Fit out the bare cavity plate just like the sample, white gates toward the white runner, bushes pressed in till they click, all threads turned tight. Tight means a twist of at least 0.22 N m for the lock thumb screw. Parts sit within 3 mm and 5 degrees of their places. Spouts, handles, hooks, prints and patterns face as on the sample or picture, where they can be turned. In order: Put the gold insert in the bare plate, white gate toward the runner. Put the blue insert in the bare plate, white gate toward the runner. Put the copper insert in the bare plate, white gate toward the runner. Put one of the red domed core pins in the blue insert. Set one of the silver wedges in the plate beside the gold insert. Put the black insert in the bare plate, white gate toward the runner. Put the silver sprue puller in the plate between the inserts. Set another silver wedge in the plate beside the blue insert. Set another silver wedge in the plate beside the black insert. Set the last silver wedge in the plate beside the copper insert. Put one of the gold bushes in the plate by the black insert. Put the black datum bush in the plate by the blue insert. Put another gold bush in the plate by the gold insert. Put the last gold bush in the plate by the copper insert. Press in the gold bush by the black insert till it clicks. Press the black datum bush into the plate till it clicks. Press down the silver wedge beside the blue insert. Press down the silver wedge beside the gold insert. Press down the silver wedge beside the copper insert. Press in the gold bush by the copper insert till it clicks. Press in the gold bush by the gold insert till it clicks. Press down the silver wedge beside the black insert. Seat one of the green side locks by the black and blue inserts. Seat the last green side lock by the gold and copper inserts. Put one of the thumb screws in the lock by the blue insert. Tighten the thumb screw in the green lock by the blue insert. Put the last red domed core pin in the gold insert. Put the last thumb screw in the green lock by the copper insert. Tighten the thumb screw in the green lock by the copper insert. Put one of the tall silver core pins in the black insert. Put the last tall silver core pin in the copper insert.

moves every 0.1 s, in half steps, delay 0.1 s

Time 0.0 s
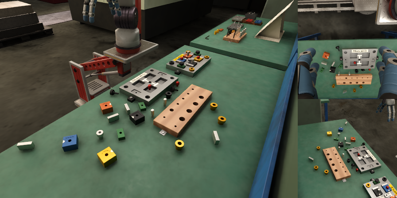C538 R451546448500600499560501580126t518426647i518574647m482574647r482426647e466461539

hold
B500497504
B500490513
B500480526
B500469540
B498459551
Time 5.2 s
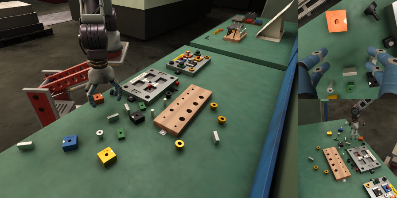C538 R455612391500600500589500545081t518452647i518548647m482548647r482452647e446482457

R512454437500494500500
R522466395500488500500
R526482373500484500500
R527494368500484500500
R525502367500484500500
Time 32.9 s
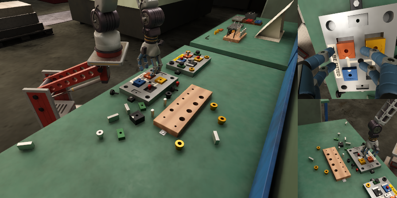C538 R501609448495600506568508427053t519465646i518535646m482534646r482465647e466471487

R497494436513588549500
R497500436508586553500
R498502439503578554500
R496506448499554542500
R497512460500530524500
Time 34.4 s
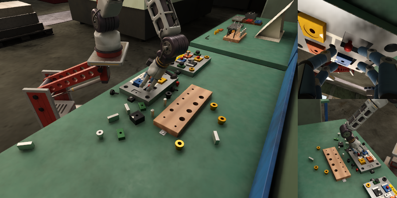C538 R498615427462585536471526408039t519472647i518528647m482528646r482472647e482494457

R500504500t500511500i500488500m500489500r500512500
Rt500504498i500494498m500494498r500506498
Rt500517493i500476489m500476490r500525489
Rt500530482i500459472m500460474r500540473
Rt500538474i500451460m500456464r500544463
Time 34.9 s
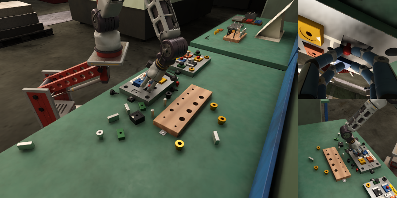C538 R498616427462585536471526408014t519485645i518514645m482511644r482490644e483495457

Rt500536475m500462468r500538468
Rt500534478i500453464m500464472r500536472
R500498500499500502500t500528484i500458472m500470480r500529480
R500488500t500523489i500465480m500477487r500523487
R502480501t500517493i500473487m500484493r500515493
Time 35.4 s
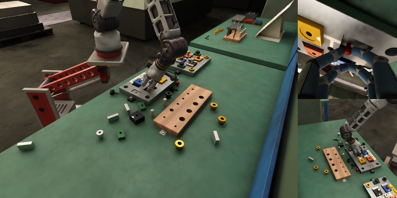C538 R498616427462585536471526408011t519488644i518514645m482505641r482496641e483495457

R500476500t500517493m500485492
R500474500i500474487m500485492r500515492
R495466504497500500500t500516493i500475489m500486493r500514493
R486460512493500502500t500515493i500477489m500487493r500513493
R460468531480498507500t500515494i500478490m500488494r500512494
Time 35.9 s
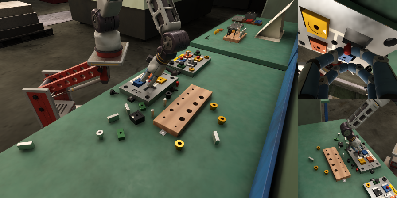C538 R498609427462585535471525408012t519486646i518514646m482506642r482495642e481491460

R441484546470498510500t500514494i500479490m500489495r500511495
R447500543475500507500t500515493i500477489m500488494r500512494
R466512527485500504500t500514494i500479491m500489495r500511495
R485510511t500513495i500481492m500491496r500509496
R496504505
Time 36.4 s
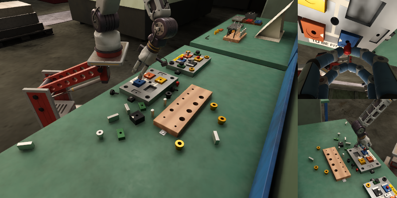C538 R486606435457588518470505405012t519486646i518514646m482506643r482495643e474480472

Rt500512495m500492496r500508496
Ri500482492
R500500500503500500500t500511495i500483493m500493497r500507497
R500504497508500499500
R498510496517500497500m500494497
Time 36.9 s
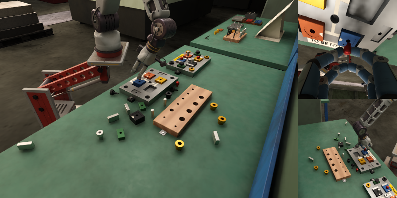C538 R486607436456588518471505405012t519486646i518514646m482506643r482495643e474480472

R498512496517500497500i500484493r500506497
R498512499510500497500
R500510500
R500512500
R500512500
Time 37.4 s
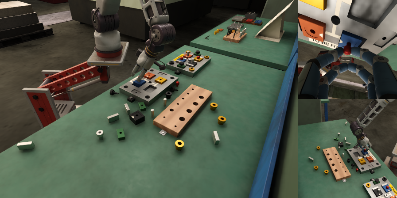C538 R485610436458587527471516406013t519486646i518514646m482507643r482495643e475483467

R500512500
R500510500
hold
Rt500515493i500480491m500489494r500511494
Rt500519491i500476488m500484491r500516491
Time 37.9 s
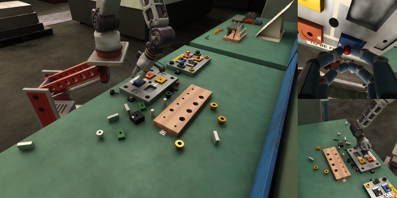C538 R485612435458587527471515406012t519485646i518514645m482507643r482495643e476484466

Rt500522489i500472485m500481489r500519488
R500500500t500524487i500467482m500477486r500523486
hold
hold
hold
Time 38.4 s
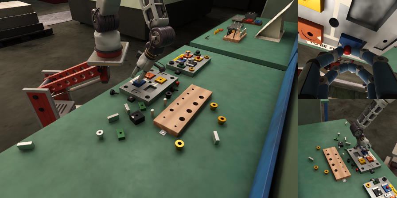C538 R485612436458587527471515406011t519487646i518514645m482506642r482496642e476484466

R500502500t500520490i500472485m500480489r500519489
R502504501499500502500t500509496i500487495m500491496r500508496
Rt500499500i500500501m500501500r500499500
Ri500501500m500501500r500499500
R500498500m500502500r500499500
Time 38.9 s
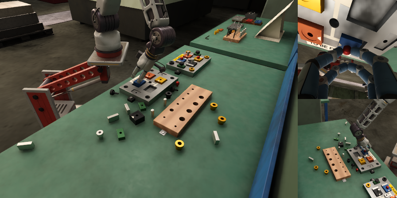C538 R485612436458587526471515405014t519484646i518513645m482507643r482494643e476484467

R498490499t500501499i500502500r500499499
R498474493t500499499i500502500m500502499r500498499
R496462482500504497500t500494500i500506500m500508501r500492501
R489466455489522492500t500490501i500510501m500514503r500485503
R481478427476542485500t500488501i500513501m500517504r500482504
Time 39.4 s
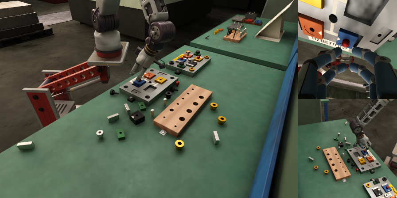C538 R485606433460588527468514406022t519480646i518519645m482513643r482489643e474482468

R478490412470554480500t500492501i500509501m500513503r500485503
R477498409467560481500t500496500m500508501
R477502409467564481500m500504500
R478504412467566481500
R480512416470562483500r500499500
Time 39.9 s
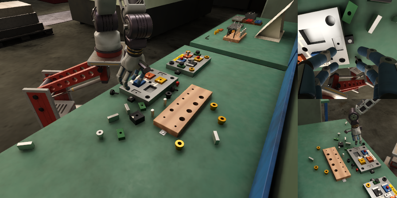C538 R480605409488598514425500434042t519471646i518529647m482528646r482472646e461480465

R482524423473552486500m500501500
R487536446483534490500
R493540472491514496500
R499526492r500499500
R500510500500500500500
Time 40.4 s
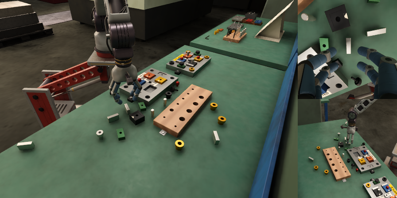C538 R476612394500600500407500463042t519471646i518529647m482529646r482471646e456483458

hold
hold
R497522500t500501500i500498500m500499500r500501500
R493544500498498499500t500504500i500495500m500496500r500504500
R496542499
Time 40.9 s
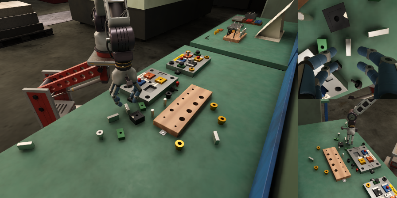C538 R476617394500600500407500462039t519472646i518527647m482528646r482472646e457485455

R497524500500498500500t500504500i500495500m500496500r500504500
R499512502t500504500i500495500m500496500r500504500
Rt500504500i500495500m500496500r500504500
Rt500504500i500495500m500496500r500504500
Rt500504500i500495500m500496500r500504500
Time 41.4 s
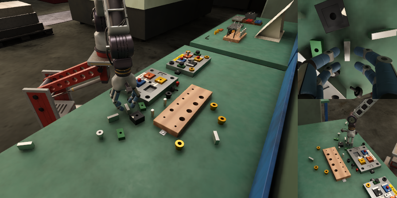C538 R475621394500600500408500461025t519479646i518520647m482522646r482478646e457487453

Rt500504500i500495500m500496500r500504500
Rt500504500i500495500m500496500r500504500
Rt500504500i500495500m500496500r500504500
Rt500504500i500495500m500496500r500504500
Rt500504500i500495500m500496500r500504500
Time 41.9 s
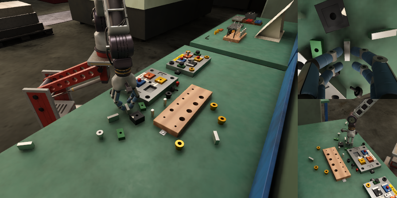C538 R475621394500600500408500461013t519484646i518514647m482517646r482483646e457487453

Rt500504500i500495500m500496500r500504500
Rt500499500i500500499m500496500r500504500
Ri500500499m500496500r500504500
Rm500496500r500504500
Rm500496500r500504500
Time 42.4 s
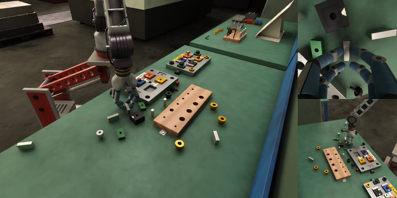C538 R475621394500600500408500461011t519485647i518512647m482511646r482489646e457487453

Rm500496500r500504500
Rm500496500r500504500
Rm500496500r500505500
Rt500510496i500486494m500487494r500513494
Rt500526487i500465479m500467477r500533477
Rt500537475i500452460m500454457r500546457
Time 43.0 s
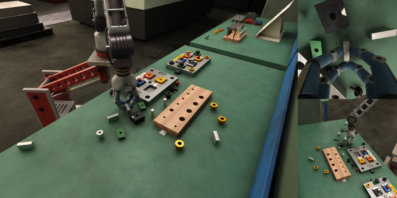C538 R475621394500600500408500461009t519486646i518511646m482506647r482494647e457487453

Rt500537473i500451456m500453454r500547454
Rm500453455r500546455
Rt499536475r500546456
R502486501
R504462505t500535475
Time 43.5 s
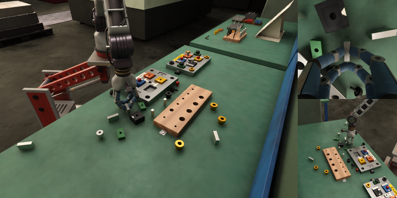C538 R475621394500600500408500461005t518489645i518510645m482504645r482496645e457486454

R518446526499494502500
R542442555500484500500
R561454579500476500500
R567472591500472500500
R571488596500470500500
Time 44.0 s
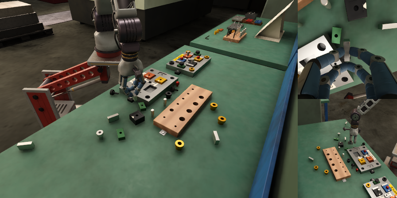C538 R483609404500600499412500452005t519489645i518510645m482504645r482496645e459478466

R571494599500468500500
R572498597501468498500
R571500596503468500500
R569500595503472500500
R570500593500476500500
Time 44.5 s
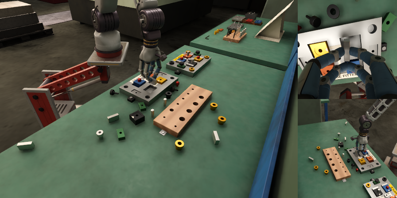C538 R503607431499600499430499429005t519489645i518510645m482504645r482496645e466473480

R558502577500484500500
R538508553501492498500
R518510526
R507506510
R502500501
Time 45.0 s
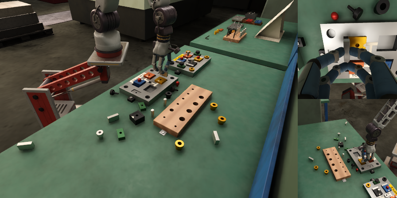C538 R516609448500600499440499420005t519489645i518510645m482504645r482496645e472472488

hold
hold
hold
R500500500
R500504497
R500508497498498499500
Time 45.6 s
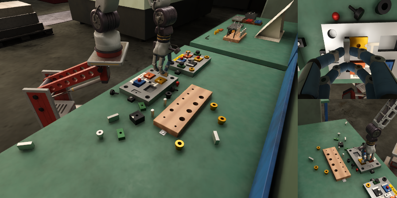C538 R516609448500600500440500420005t519489645i518510645m482504645r482496645e472472488

R500510497
R500510500
R500512500
R499510502
R500510500
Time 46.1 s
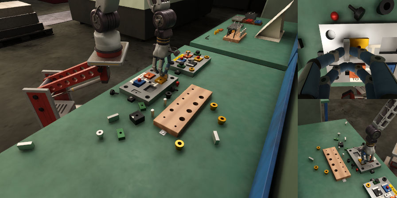C538 R516612448500600499440499420005t519489645i518510645m482504645r482496645e473473486

R500512500
R500512500
R500510500
R500506500
R500504500
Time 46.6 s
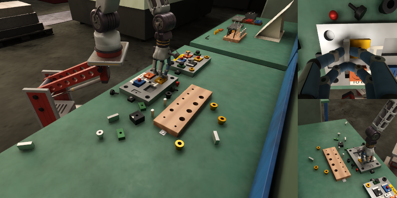C538 R516615448501600499440499420005t519489645i518509645m482504645r482496645e475475485

hold
hold
R500500500500500500500
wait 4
R500500500
Rm500454455r500545456
Rm500455455r500544456
Rt500532479i500454461m500458462r500541462
R500502500t500516493i500475487m500479487r500520487
R500504500502502501500t500499500i500499500m500503500r500497500
R500506500i500501500m500504500r500496500
Rm500505500r500496500
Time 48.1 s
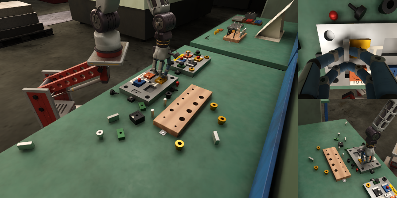C538 R516615448500600499440499420008t519486646i518509645m482506645r482493645e475475485

R500502500t500502499i500502501r500497500
R500494500t500501499i500503501m500503500
R498476496501498498500t500496500i500508502m500506501r500494501
R497454490501496498500t500489500i500513501m500513501r500487501
R487448461500486500500t500486501i500513501m500516502r500484502
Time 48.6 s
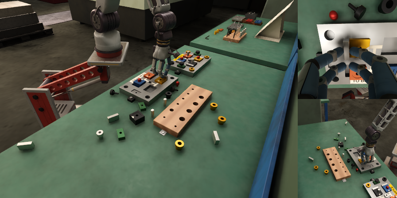C538 R516613448501600499440500420013t519485645i518513646m482511645r482489645e474474486

R474456424499470502500t500487501i500512500m500515501r500484501
R463472401500454500500t500488501i500511500m500513501r500486501
R461486395500442500500t500489500i500511500m500512500r500488500
R462496393500436500500t500489500i500512500m500512500r500488500
R462498393499434502500t500489500i500512500m500512500r500489500
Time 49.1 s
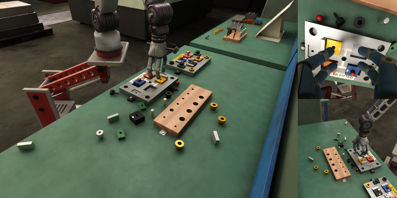C538 R507603425501600500475500403055t519463647i518533647m482534647r482466647e466474478

R461500394499434502500t500489500i500512500m500511500r500489500
R461502394500434500500t500491500i500510500m500509500r500491500
R462502393500436500500t500496500
R462504393499436502500
R461514394499440502500t500502500
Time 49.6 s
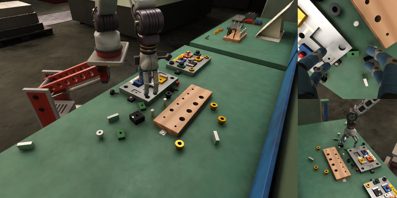C538 R498603399500600500529500404082t519450647i518547647m482547647r482453647e464481465

R463528398500450500500
R471540424498466499500
R485546459498484499500
R495534484
R498516496
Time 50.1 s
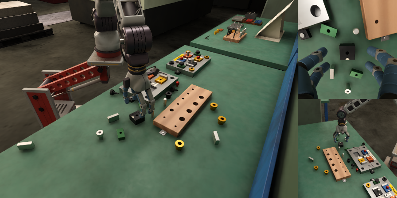C538 R489612377500600501563500422081t519451647i518548647m482548647r482452647e463493448

hold
hold
R497524500r500501500
R494544501500502500500t500504500i500496500m500496500r500504500
R494542501t500508500i500493500m500493500r500507500
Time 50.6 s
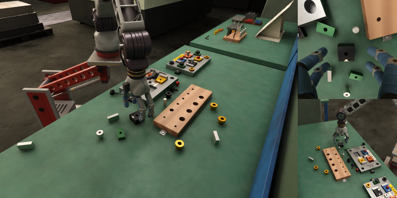C538 R489614377500600500562500422081t519451647i518548647m482548647r482452647e463494447

R497524500t500510500i500490500m500490500r500510500
R500512500t500510500i500489500m500489500r500511500
Rt500510500i500488500m500488500r500512500
Rt500510500i500488500m500488500r500512500
Rt500503500i500493500m500498500r500502500
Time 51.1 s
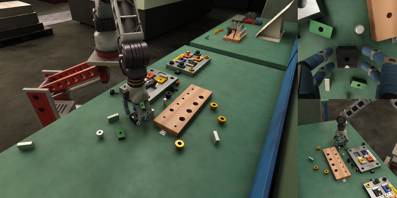C538 R488621377500600500562500421055t519465647i518536647m482535647r482465647e464497445

Rt500512497i500484496m500484496r500516496
Rt500526490i500465485m500464485r500536485
Rt500538481i500450470m500450470r500551470
Rt500537482i500450470m500451471r500551470
Rt499534484i500452473m500453473r500548473
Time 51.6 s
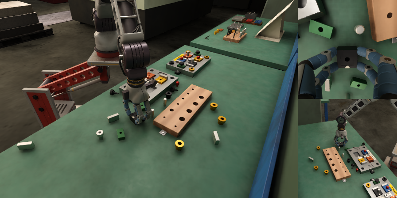C538 R488621377500600500562500421037t519474645i518526646m482526645r482474645e464497444

Rt499532485i500454475m500454475r500546475
Rt500531486i500456476m500456476r500544476
R500496500t500531487i500456477m500456477r500544477
Rm500457478r500543478
hold
Rt500530487i500457477
Ri500458478m500458479r500542479
R500486503500504500500t500529488
R502466507500508500500
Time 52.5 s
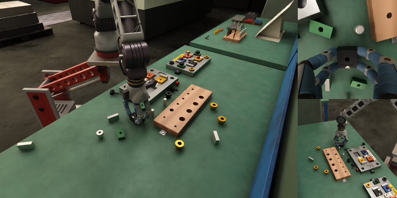C538 R488621377500600500561500421037t519473645i518526646m482527646r482473646e464497445

R506454519499526502500
R513456537499558502500
R516464546500582500500
R515478548500592500500
R515488548500594500500
